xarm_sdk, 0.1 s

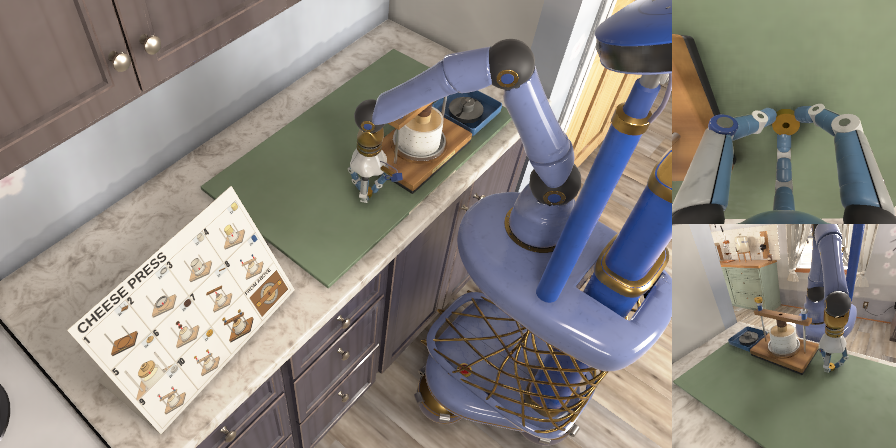R 437 212 32, 0 0 -100, 51 86 0, 26, tips 0 -19 146, 20 11 145, -19 11 145. Base. Camera -229 1039 1231, 43 -45 -78, -74 -68 -1
arm.set_servo_cartesian([437.2, 211.5, 31.6, -180.0, 0.1, 149.2])
arm.set_gripper_position(155)
arm.move_thumb(0.0, -18.5, 145.6)
arm.move_index(19.7, 11.1, 145.4)
arm.move_middle(-18.8, 10.9, 145.3)
base.move(0.0, 0.0, 0.0)

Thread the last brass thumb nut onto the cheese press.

arm.set_servo_cartesian([437.2, 211.6, 32.4, -180.0, 0.1, 149.2])
arm.set_gripper_position(65)
arm.move_thumb(0.0, -7.4, 140.5)
arm.move_index(5.7, 3.3, 138.4)
arm.move_middle(-4.7, 2.9, 138.3)
base.move(0.0, 0.1, 0.0)
